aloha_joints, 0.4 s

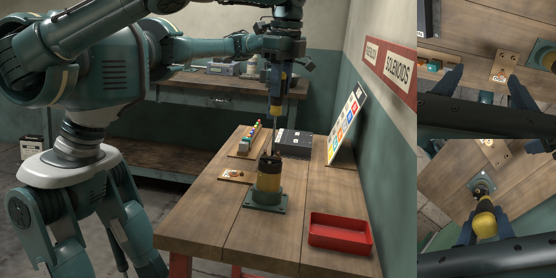R joints 122 -12 -107 58 -51 88 78, 454 119 273, 0 2 -100, 25 97 2, 29. L joints 92 66 -79 116 -83 102 -117, 392 290 182, -1 1 -100, 20 -98 -1, 78. Torso joints 406. Base. Camera 705 -766 428, -41 86 -30, 89 45 6
[1.603, 1.152, -1.376, 2.030, -1.453, 1.778, -2.046, 0.71, 2.125, -0.203, -1.865, 1.006, -0.894, 1.535, 1.366, 0.26, 0.406, 0.000, 0.000, 0.000]

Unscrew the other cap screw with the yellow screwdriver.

[1.603, 1.151, -1.376, 2.029, -1.453, 1.778, -2.046, 0.71, 2.054, -0.194, -1.750, 0.996, -1.024, 1.599, 0.538, 0.00, 0.406, 0.000, 0.000, 0.000]
